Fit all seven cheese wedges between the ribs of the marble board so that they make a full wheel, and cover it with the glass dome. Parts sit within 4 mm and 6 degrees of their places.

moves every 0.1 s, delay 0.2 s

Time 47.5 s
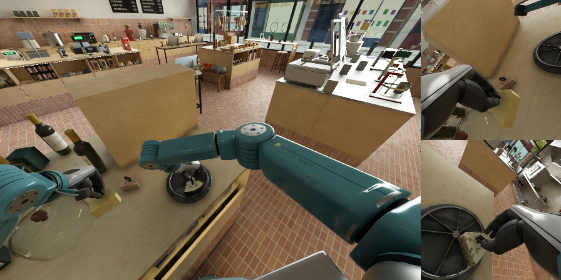C541 R483619334500600500589499546015t515532624i521562626m504562625e530556316 L415603308500600500527500404003t515463624i521445625m504444625e387592231

R551490506499463500500e565463515 L545506535500506500500
R554497506499460500500e575475508 L550506539501506500500
R554500504499460500500e581486500 L551506540501506500500
R553501504499460500500t500499500 L551507540501507499500
R552500505499460500500 L549508539501507499500
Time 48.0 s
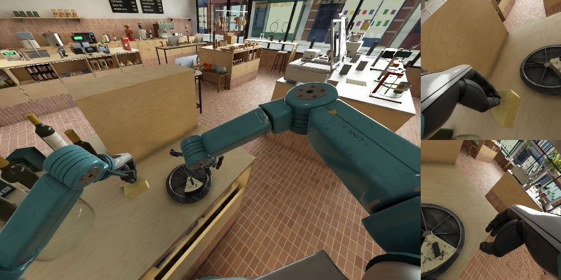C541 R508612337500600501542500591026t515526624i521568626m504568625e565538322 L437606325500600500517500401003t515463624i521445625m504444625e402594252

R551499504500462500500 L546511536501506500500e534493526
R545499502500466500500 L540517531501505500500
R534500502500474500500e555505463 L530524523501504499500
R521501502500483500500e535509473 L518528515
R509500502500492500500e517506486 L507523507
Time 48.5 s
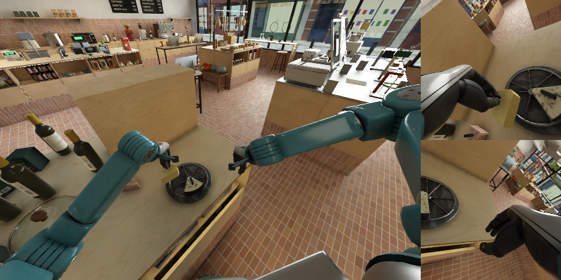C541 R532613339500600500480500598027t515526624i521568626m504568625e604537306 L459614343501600500507500400003t515463624i521445625m504444625e418593265

L502516502
L500509499
L500504500
R501500500
hold
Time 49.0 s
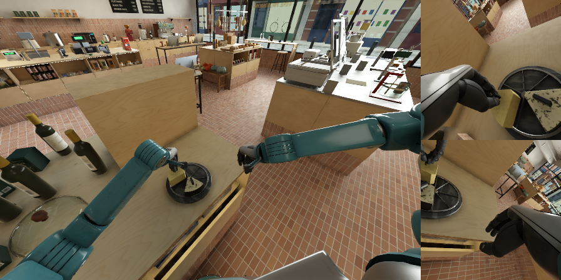C541 R534613339500600500473500596027t515526624i521568626m504568625e609539302 L462622345501600501506501400003t515463624i521445625m504444625e421595264

hold
hold
L500501500501500501500
L501503500501499502500
L501505500501499501500
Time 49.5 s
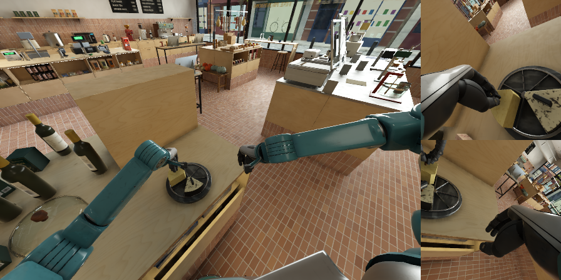C541 R534613339500600500473500596027t515526624i521568626m504568625e609539302 L462622345501600501506501400003t515463624i521445625m504444625e421596264

L500505500501499501500
L500506500
L500507500
L500507500
L500506500
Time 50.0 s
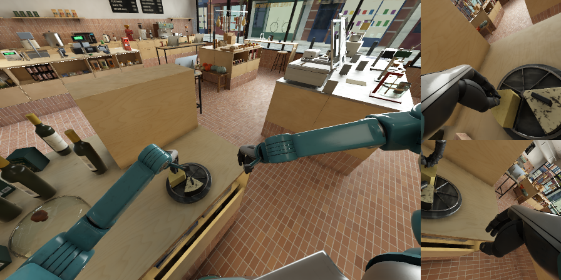C541 R534613339500600500474500596027t515526624i521568626m504568625e609539302 L462626345499600503508503400003t515463624i521445625m504444625e422597263

L500505500
L500506500t501490497i500508497m500503499
L500504499t500496499i500503499m500501500
L500502499t500501500i500499500m500499500
Lt500501500i500498500m500499500
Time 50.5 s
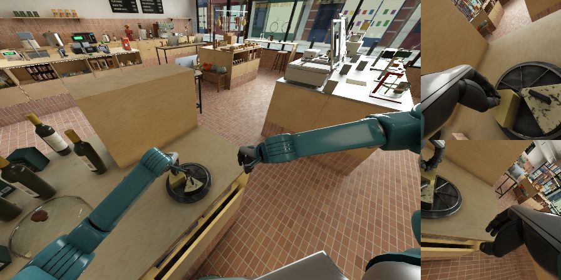C541 R534613339500600500473500596027t515526624i521568626m504568625e609539302 L462629345499600503508503400006t515464624i521444626m504443625e422598262

Lt500502500i500498500m500498500
Lt500502500i500498500m500497500
Lt500504500i499496500m500496500
Lt500503500
Li500497500
L500497500
L500490500
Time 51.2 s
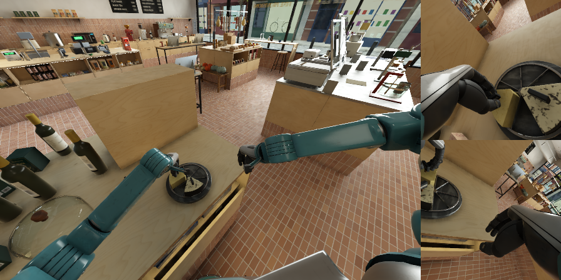C541 R534613339500600500474500596027t515526624i521568626m504568625e609539302 L462629345499600503508503400014t515468624i520439626m504438625e422598262

L500481500
L500471500
L500467500t500504500i500496500m500496500
L500472500t500506500i500494500m500494500
L500481500
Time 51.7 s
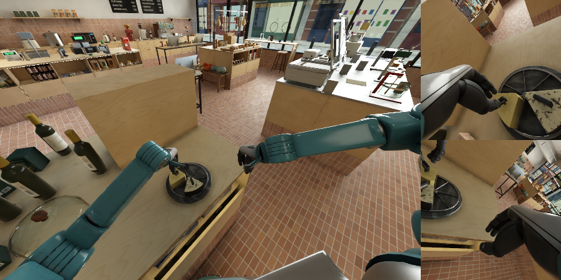C541 R534613339500600500474500596027t515526624i521568626m504568625e609539302 L462618345499600503508503400016t515469624i521438626m504438625e421595265

hold
hold
L500500500
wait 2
B498504505
B494515515
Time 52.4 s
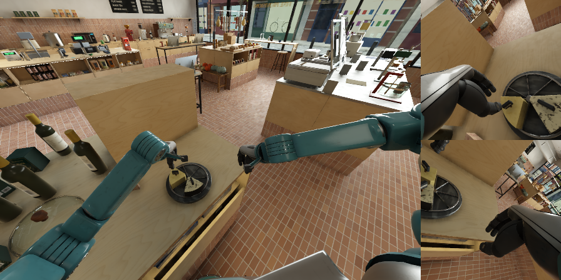C541 R534613339500600500474500596027t515526624i521568626m504568625e609539302 L462613345499600503508503400026t514474624i521432626m504432625e421593267

B488527527
B483538537
B478546546
B475552552
B473555555
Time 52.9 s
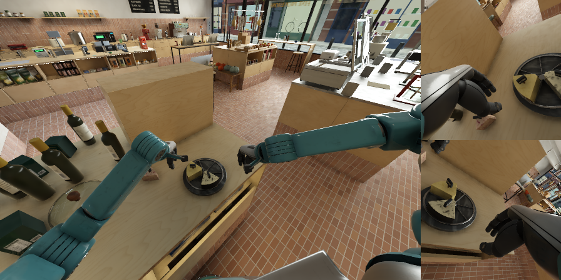C541 R534613339500600500473500596027t515526624i521568626m504568625e613539302 L462613345499600503508503400026t515474624i521432626m504432625e425593270

B474556555
B475553553
B477547549
B481540541
B486530531
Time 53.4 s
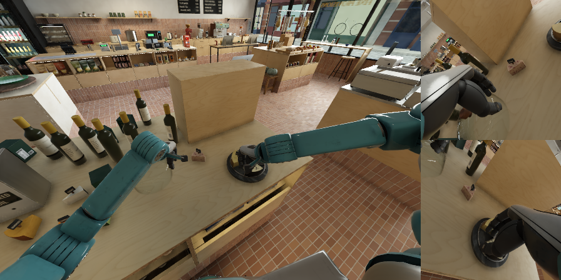C541 R535613339500600500474500596027t515526624i521568626m504568625e610539302 L462613345499600503508503400026t515474624i521432626m504432625e422593266

B491519519
B497509509
B501510512
R501501501 B504523526
B504537541
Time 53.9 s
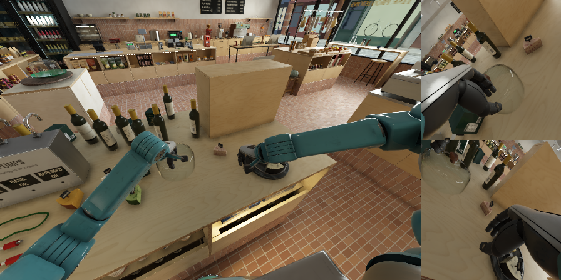C541 R534613339499600500474500596027t515526624i521568626m504568625e609539301 L461613345499600503507503400026t515474624i521432626m504432625e421593267

B504542545
B504535538
B502520522
hold
hold
